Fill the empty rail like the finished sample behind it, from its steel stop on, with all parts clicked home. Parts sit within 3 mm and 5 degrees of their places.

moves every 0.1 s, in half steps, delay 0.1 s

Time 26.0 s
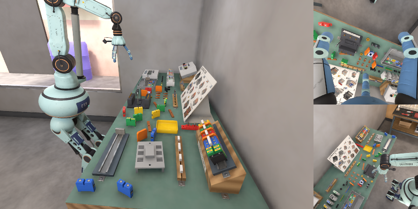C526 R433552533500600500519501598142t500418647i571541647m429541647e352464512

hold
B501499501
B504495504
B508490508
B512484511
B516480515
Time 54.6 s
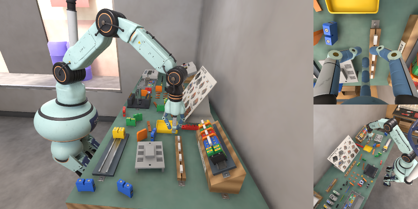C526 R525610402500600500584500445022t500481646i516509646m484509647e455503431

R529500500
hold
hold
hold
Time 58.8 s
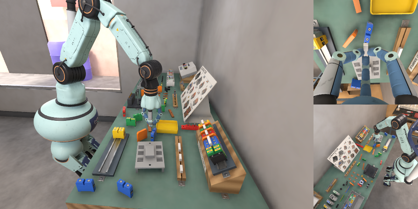C526 R489605404501600500583499444006t500489646i511506645m492505645e434481436

R395500506
R395500506
R399500505
R403502506
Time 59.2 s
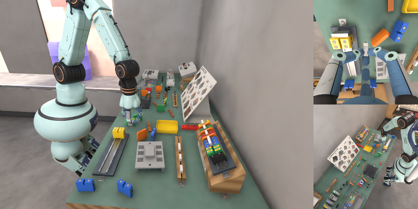C526 R466605405501600500582499443006t500489646i511506645m492505645e422473439

R422504505
R449506502
R473510501
R490514499
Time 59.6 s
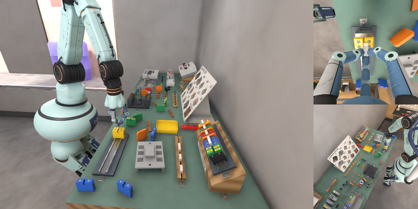C526 R454606406501600500582499443006t500489646i511506645m492505645e417471440

R500514500
hold
hold
hold
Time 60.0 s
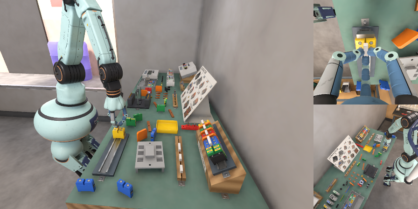C526 R454608406500600500582500443006t500489646i511506645m492505645e418472439

R499504498499500502500
R499510496
R501516496
R501518498i483487488m516491490
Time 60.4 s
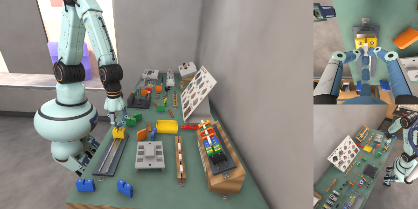C526 R454610406499600500582500443006t500489646i511506645m492505645e420473438

R500520500
R500518500
R500510500
hold
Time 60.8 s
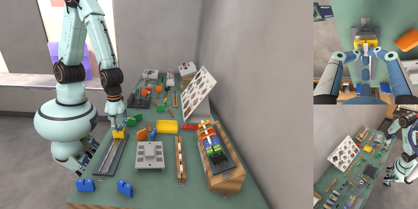C526 R454613405500600500582500443006t500489645i511506645m492505646e422474436

hold
Rt500507496i491493494m508495495
Rt500499500i499500500m501500500
Rt500498500i502501500m498501500
Rt500496500i503502500m497502500
Ri503501500m497502500
hold
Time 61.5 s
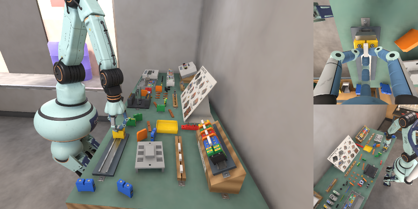C526 R454613406499600500582500443013t500485645i513508645m489507646e423474436

Rt500498500i503501500
hold
Rt500498500
R500496500t500499500i501500500
R500488500
R500480500502498501500t500500501i500500501m497501500
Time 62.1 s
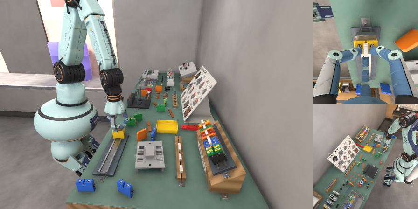C526 R454612406499600500582500443017t500483645i515508645m488507646e422474437

R499478504502496501500t500499501m497502500
R500482506
R500488506500498500500
Ri500501500
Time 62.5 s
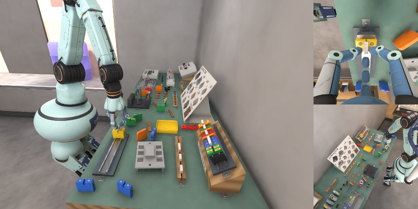C526 R454608407499600500583501445020t500482646i516508646m485509646e419472439

hold
Rm499500500
hold
R499500502t500504500i496498500m503498500
R501498504
R500498506t500504500
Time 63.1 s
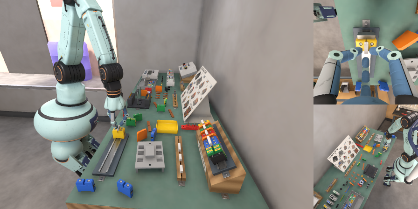C526 R454608407499600500584501445016t500485646i513508646m486508646e419472439

R500500506t500504500i496497500m504498500
R500504506t500504500i496497500
Rt500504500m504498500
R499504502t500504500i496497500m504498500
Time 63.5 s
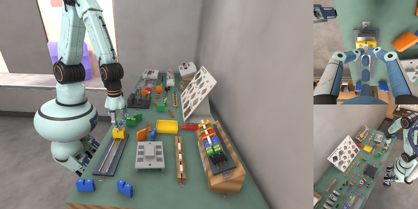C526 R454608408499600500584501445007t500489646i509505647m490506646e419472440

R500504500t500504500i496498500m504498500
R500510500t500504500i496498500m504498500
R500520500t500504500i496498500m504498500
R500526500t500501499i498499499m501499499
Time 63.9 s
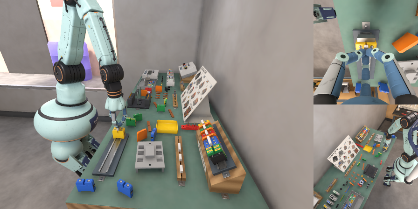C526 R454609408500600500584500445000t500492647i507503647m492503646e420472439

R498534501t500504498i494498498m505498498
R498538501i494498498
R495538503t500521487i475488482m525488483
Rt500536472i460479459m538480460
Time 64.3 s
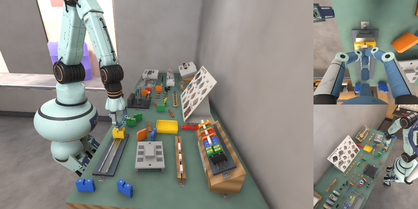C526 R454610408500600500584500445000t500492647i506502644m494502644e420473439

Rt500542460i456476441m543476442
Rt500541462i457476444m542477445
R500520500t500535469i461479454m538479455
R500498500t500509491i482491485m516492486
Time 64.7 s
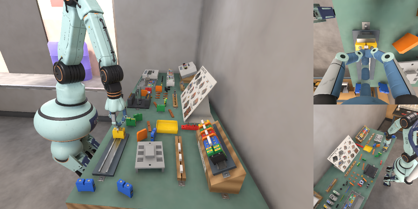C526 R454610408500600500584500445000t500494645i505501643m495502643e420473439

R504482499499498502500t500474502i516511503m482511503
R511470499498492499500t500458502i542526503m458526503
R530468498495478496500t500461503m459526504
R558470492491460493500t500471500
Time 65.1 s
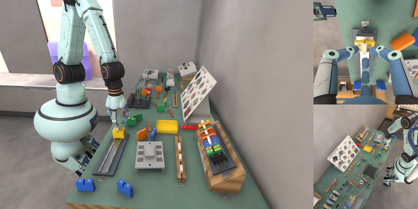C526 R457605408500600498588499452063t500459648i533519647m466520647e418471441

R582476488488444492500i514508499
R593490487484436491500
R593508487481436493500
R586526489481442495500
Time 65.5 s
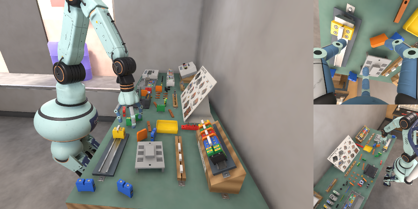C526 R476603405508599489600491496092t500446647i547527647m453527646e423474441

R567532492485454496500
R543528494491470495500
R519518497497486497500
hold
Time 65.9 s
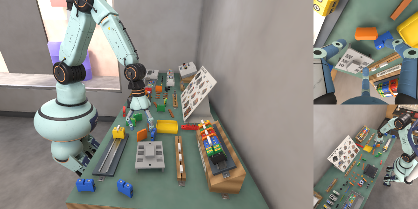C526 R487609403514598485597490521093t500445647i547527647m453527646e431478439

hold
hold
R498516499t500512500i490494500m511494500
R498532499
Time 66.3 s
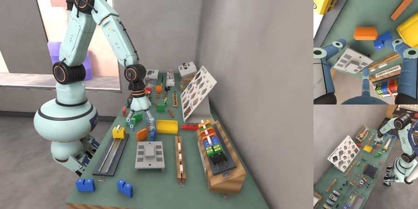C526 R486610403514598485597489521090t500447647i546526647m454526646e432479439

R498542499t500512500i490494500m511494500
R500542500498500499500t500501500i499499500m501499500
R500534500t500505499i494496499m506496499
R499520502t500505500i496498500m504498500
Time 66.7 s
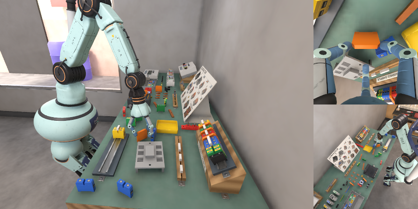C526 R486618403514598484597489521070t500457647i537521646m463521646e437483437

R498510501t500505500
Rt500502500i497498500m502499500
Rt500506498i490492497m508495498
Rt500512497i484488495m514492496
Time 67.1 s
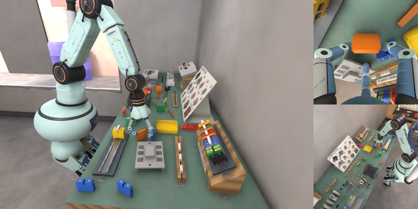C526 R486619403514598484597489521062t500460647i534521646m468518646e438483436

Rt500513497i484488495m514492496
R500498500t500516496i484486495m511493496
R500492500t500516496i487484495
R498482499500502500500t500513498i492485497m500500501
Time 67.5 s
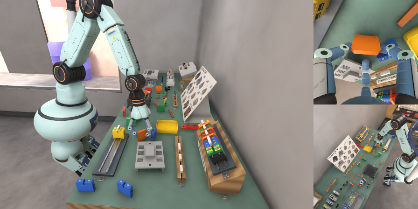C526 R486619403514598484597489521048t500462646i529523646m483510641e437483437

R490460497502506501500t500509498i496486498m495503503
R478436496502514501500t500507499i498487499m492505504
R455420491503528503500t500506499i499490499m492505503
R433416487503542503500t500505499i498492499m493504502
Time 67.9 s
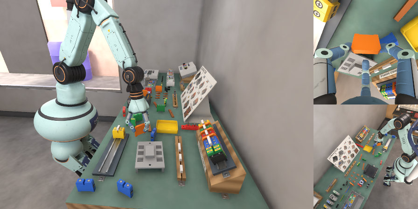C526 R481606402512598484599490509055t500461647i533521647m476514645e427476440

R419426483503550503500t500504499i497494499m495503501
R416442482503552503500i497494499m496502500
R416478480503554503500t500507498i493491498m501499499
R420516482501552502500t500511497i488488496m507496497
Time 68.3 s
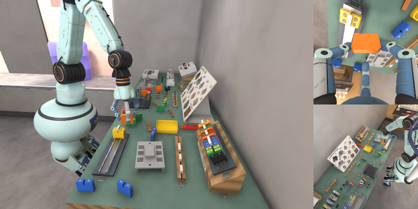C526 R463594399504598483595491471059t500460647i534521647m472516646e412469445

R440548485499540504500t500515496i482485494m513493496
R459566491499526504500t500515496m511494496
R480566496499514502500
R494556498t500512498i490485496m499501501
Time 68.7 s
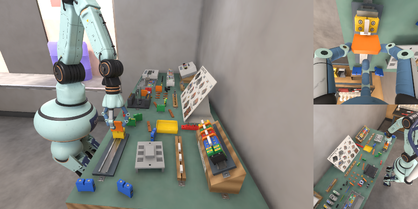C526 R453607397499598483587492451048t500462646i530523646m483510641e418472440

R498538499t500509499i495486498m493504503
R500520500t500507499i498488499m491505504
R500506500t500506499i499491499m492505503
Rt500505499i498493499m493504502
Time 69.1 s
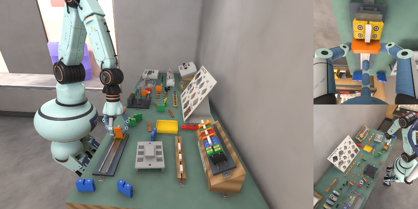C526 R453612396499598483587492451056t500461647i534521647m476514645e422474437

Rt500504499i497494499
Rm496502500
Rt500507498i493492497m501499499
R500506500494506498500t500511498i488489496m507496498
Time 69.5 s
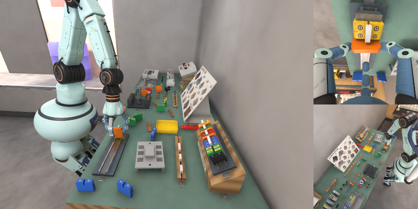C526 R453612396499598483587492451060t500460647i535521647m472517646e422474437

R501510502490512497500t500515496i482486494m513493496
R503512505t500516496m511493496
R500512506496502499500t500514497i485485495m506496498
R498512506494500500500t500511498i492485497m498501501
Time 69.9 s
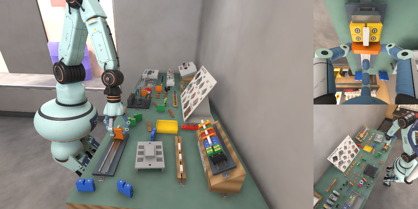C526 R453614397499598478584489447048t500462647i530523646m483510642e424475437

R500510506494500500500t500508499i496486498m493504503
R501506502496500499500t500506499i497489499m492505503
Rt500506499i498491499m492505502
Rt500505499i498492499
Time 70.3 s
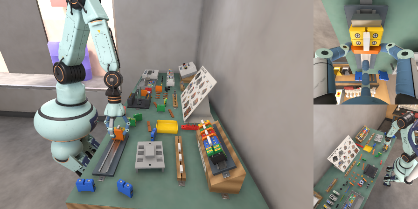C526 R453616398500597475584487447055t500461647i532522647m476514645e425475438

Rt500504499i498493499m495503501
Rt500503499i498495499m498501500
Rt500501500i499498500m501500500
Rt500499500i501501500
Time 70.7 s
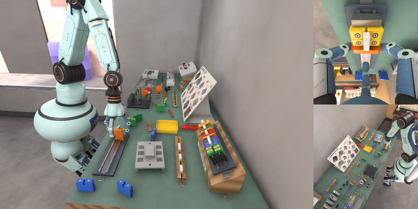C526 R453616398500597475584487447059t500461647i533522647m472516645e425475438

Rt500497500i502502500m499500500
R500502500t500495500i504502500m497502500
Rt500491500i509503500m488507501
Rt500494500i506501500m488507501
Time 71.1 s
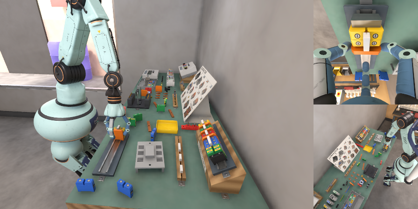C526 R453616398500597475584487447067t500455647i537525647m470518645e426476437

Rt500497500i504499500
hold
Rt500501500m497501500
hold
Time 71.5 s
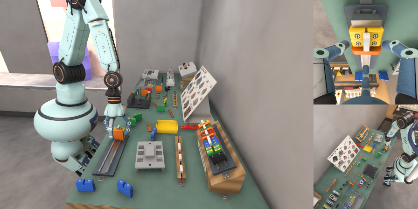C526 R453616398500597475584487447078t500452647i541524647m461523646e426476437

R500498500
R500492500
R502480499504500499500
R504470499509500498500
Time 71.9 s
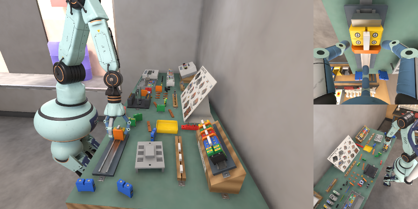C526 R453614398500597476584487447079t500453647i541524647m459523646e424474438

R511468497514500496500
R520472495519500493500
R528484496521500493500
R535494495521498493500
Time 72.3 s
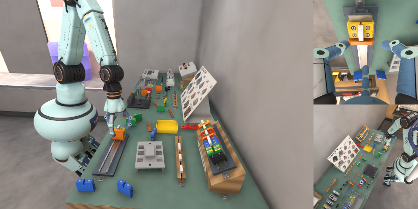C526 R457608397504599488583490445079t500453647i541524647m459523646e420473438

R535500495516498496500
R528502497509500496500
R517506499
R506512500
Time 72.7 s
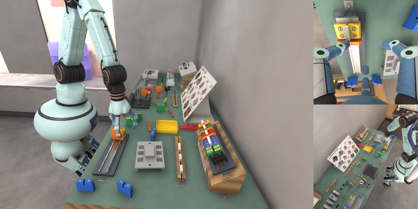C526 R463609397506600496583493445079t500452647i541524647m459523646e423475435

R502522501
R502532501
R502540499t500501501
R504546499
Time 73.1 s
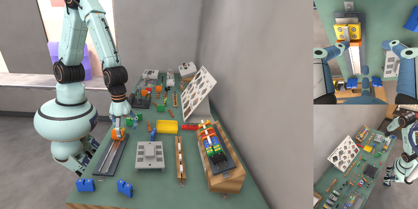C526 R463610397503600498583497445078t500454644i541524647m459523646e425476433

hold
Rt500499504
Rt500498505
R506540500
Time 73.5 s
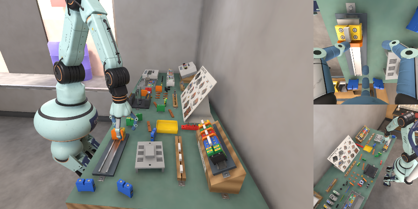C526 R462610397500600500583500444077t500455644i541524647m459523646e426477432

R506536500t500498506
R507518498t500497506
R506498500t500496505
R504498501
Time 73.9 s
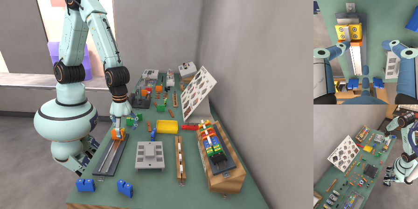C526 R463609397502600499583498444079t500453649i541524647m459523646e424476434

hold
Rt500499500
R500506500
R500506500t500499499
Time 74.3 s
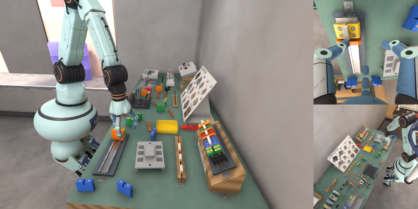C526 R463608397505600497583494445079t500452649i541524647m459523646e423475435

R498502499497500497500t500500499
R494498500t500501498
R490500497
R489504495
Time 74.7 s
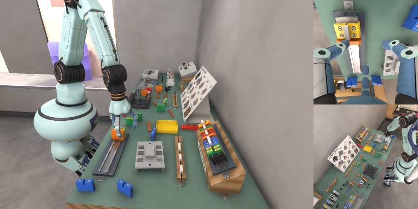C526 R462608396506600496583493445079t500452647i541524647m459523646e422474435

R493510496
R498514499
R500520500
R500526500t500501500
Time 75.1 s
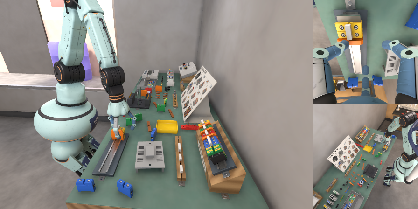C526 R461610396506600496583493445079t500452646i541524647m459523646e423475434

R500534500t500502500
R502538499
R504536499
Rt500496504
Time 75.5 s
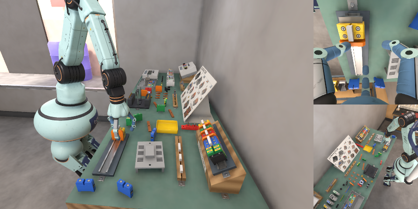C526 R460611396502600498583497445076t500456643i541524647m459523646e425476432

hold
Rt500495505
R507530498t500494505
R507514498t500493505
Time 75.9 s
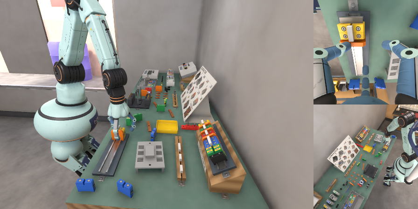C526 R460611396501600498583498444076t500456645i541524647m459523646e425476432

R504496499t500492505
R502490501
R501488502
R501490502t500500499
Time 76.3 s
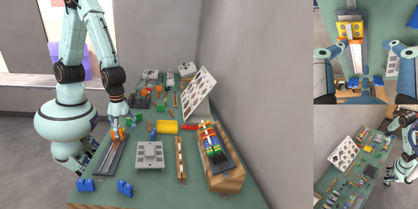C526 R461609396505600497583494445081t500449650i541524647m459523646e422475434

Rt500504498
Rt500504497
hold
hold
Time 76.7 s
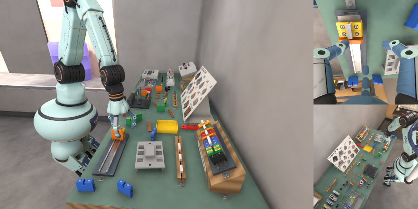C526 R461608396506600496583492445079t500453647i541524647m459523646e422474435

hold
hold
R484500500503502503500t500498500i502501500m498502500
R468500501505504505500
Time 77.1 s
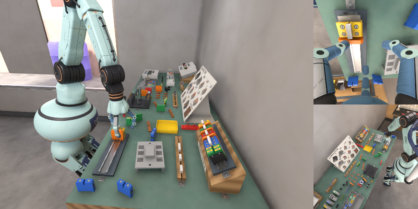C526 R460608396505600496583494445079t500452647i541524647m459523646e421474435

R462502502504504507500
R466506501504504507500
R479514500503502505500
R490522499
